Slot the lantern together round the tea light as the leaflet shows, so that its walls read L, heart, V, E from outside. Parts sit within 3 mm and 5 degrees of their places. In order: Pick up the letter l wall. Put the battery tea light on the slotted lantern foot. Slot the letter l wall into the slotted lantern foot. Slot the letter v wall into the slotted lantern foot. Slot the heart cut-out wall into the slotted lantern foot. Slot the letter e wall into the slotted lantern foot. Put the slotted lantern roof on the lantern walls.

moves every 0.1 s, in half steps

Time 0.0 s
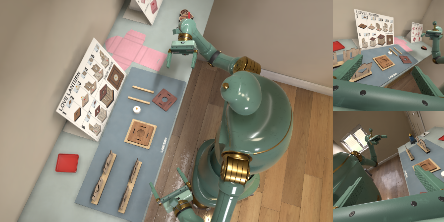C564 R527805454483516403408533521110e581854501 L511804325457526587588489547110e568854275

R502500500500500500460 L500500500500500500460
R512494502498486500460 L488502508500508500460
R531488508494464501460 L468508519498518498460
R549476519482442497473 L446516531496526497462
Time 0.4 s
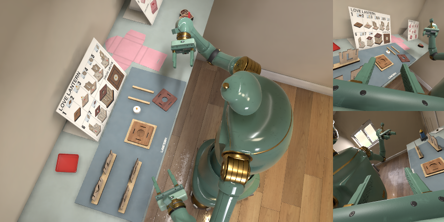C564 R532803455502512401406534502057e579852503 L506806328466527590592489538042e565852274

R569458533470424488500e460484495 L428524542494532497500
R573444547457416478500e450498475 L417528544492534499500
R562436560451416467500e451514455 L414532540490530500500
R530430558453434455500e464520453 L414536538489526502500e421454510
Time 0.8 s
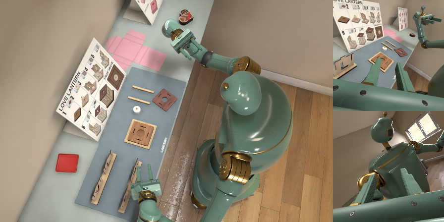C564 R545791466555474421431540439054e570851498 L487812338490533594598489515032e550840270

R490420545461458442500e483516469 L416540538489524504500e416462528
R453422522475490435500 L412546537485522503500e412462539
R425432497490522433500 L411550535481522505500e408458551
R410446480495544438500 L415552534477524506500
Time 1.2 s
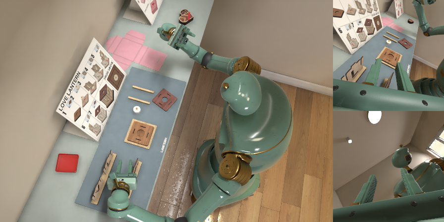C564 R533775469534440427452555432054e570852497 L468823346507544590600492497032e530831279

R404460471496554444500 L420554528474526508500
R402470468497558451500 L425552521472524511500
R402476468493562458500 L430550516469524515500
R406484471489564468500 L441544512469522515500
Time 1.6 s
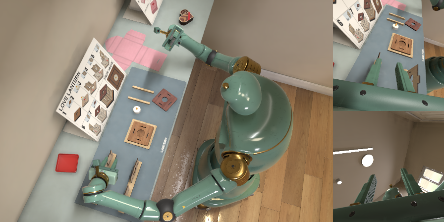C564 R511769462480434427447570451054e577852501 L452834351519562576598497478032e513818294

R409492474490562474500 L454534506471518513500
R417498473490560478500 L471522501480512511500
R427500477487560483500 L488508500491504506500
R437504479482556489500
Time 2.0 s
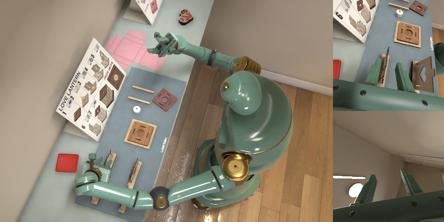C564 R493769456444434450440574470054e577852501 L447839351520571567596500471032e507810305

R445508480475552490500
R449516481472548485500
R451526479473546481500
R452538475479546472500
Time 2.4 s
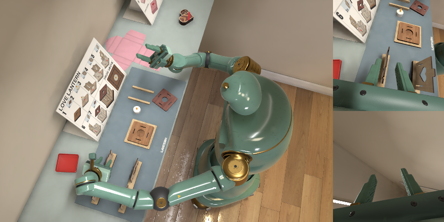C564 R481773452424436487439576478054e570851497 L447839351520572567596500471032e507810304

R451552467485544459500
R456566460500538445500
R461580455518532434500
R472594454537524427500
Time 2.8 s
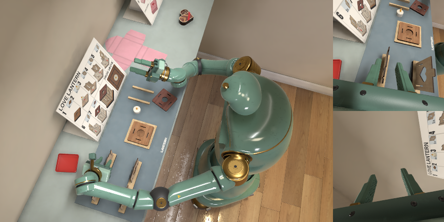C564 R472790443404473509473596497054e557851486 L447839351520572567596500472032e507810304

R483604456556512423500
R496610463569500423500
R507610471574490428500
R519610475579480435500
